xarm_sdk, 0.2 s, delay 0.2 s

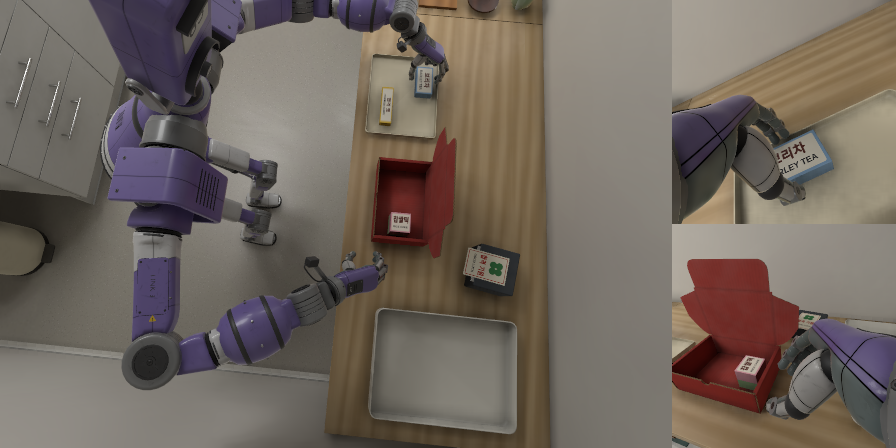R 488 -257 168, 7 59 -81, 100 0 9, 40, tips 15 19 125, 21 74 125, 4 74 126, -12 75 122. L 639 342 40, 0 -21 -98, -100 -1 0, 63, tips 15 -7 125, 24 -86 125, 6 -86 125, -10 -40 66. Base. Camera 428 -364 1058, -2 20 -98, 100 10 0
right.set_servo_cartesian([488.0, -257.2, 168.4, 173.8, -35.8, 93.8])
right.set_gripper_position(357)
right.move_thumb(15.1, 18.9, 124.7)
right.move_index(20.9, 74.1, 125.1)
right.move_middle(4.1, 74.3, 125.5)
right.move_ring(-12.4, 74.8, 121.8)
left.set_servo_cartesian([639.0, 341.5, 39.5, 179.8, -12.1, -89.4])
left.set_gripper_position(562)
left.move_thumb(15.4, -7.3, 124.6)
left.move_index(24.0, -85.7, 125.3)
left.move_middle(6.4, -85.8, 125.3)
left.move_ring(-9.9, -40.2, 65.8)
base.move(0.0, 0.0, 0.0)

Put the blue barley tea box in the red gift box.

right.set_servo_cartesian([488.0, -257.3, 168.4, 173.7, -35.8, 93.8])
right.set_gripper_position(360)
right.move_thumb(15.0, 19.1, 124.9)
right.move_index(20.9, 74.7, 125.6)
right.move_middle(4.1, 74.5, 125.6)
right.move_ring(-12.4, 75.3, 121.7)
left.set_servo_cartesian([639.2, 340.5, 27.5, 179.8, -12.1, -89.5])
left.set_gripper_position(555)
left.move_thumb(15.4, -8.2, 124.6)
left.move_index(24.0, -84.3, 125.3)
left.move_middle(6.4, -84.4, 125.2)
left.move_ring(-9.9, -40.4, 65.4)
